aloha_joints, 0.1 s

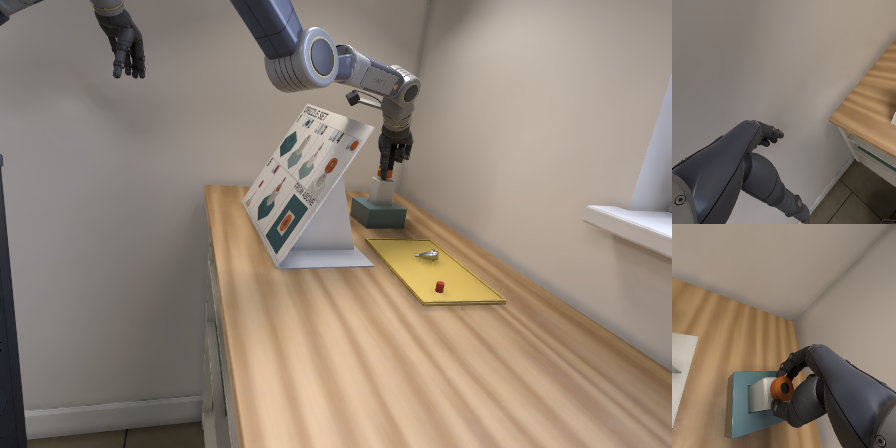R joints 25 49 -17 34 34 -51 -37, 674 -339 970, 0 0 -100, 98 22 0, 29, tips 14 25 124, 24 68 125, 6 70 125, -9 40 63, -21 39 57. L joints 62 43 -93 131 11 -109 70, 387 199 1131, 0 0 -100, -91 -42 0, 96, tips 15 12 123, 21 -106 124, 4 -106 125, -13 -107 122, -28 -104 102. Torso joints 788. Base. Camera -421 -699 1184, 88 38 -30, 43 -90 12
[1.080, 0.755, -1.617, 2.293, 0.193, -1.897, 1.217, 1.00, 0.015, 0.012, 0.123, 0.021, -0.106, 0.124, 0.004, -0.106, 0.125, -0.013, -0.107, 0.122, -0.028, -0.104, 0.102, 0.428, 0.857, -0.291, 0.602, 0.592, -0.884, -0.641, 0.30, 0.014, 0.025, 0.124, 0.024, 0.068, 0.125, 0.006, 0.070, 0.125, -0.009, 0.040, 0.063, -0.021, 0.039, 0.057, 0.788, 0.000, 0.000, 0.000]

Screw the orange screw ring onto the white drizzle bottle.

[1.078, 0.755, -1.615, 2.290, 0.194, -1.896, 1.216, 1.00, 0.015, 0.012, 0.123, 0.021, -0.106, 0.124, 0.004, -0.106, 0.125, -0.013, -0.107, 0.122, -0.028, -0.104, 0.102, 0.299, 0.768, -0.097, 0.734, 0.139, -0.854, -0.119, 0.15, 0.015, 0.037, 0.121, 0.023, 0.060, 0.124, 0.006, 0.062, 0.123, -0.009, 0.040, 0.060, -0.021, 0.040, 0.055, 0.788, 0.000, 0.000, 0.000]
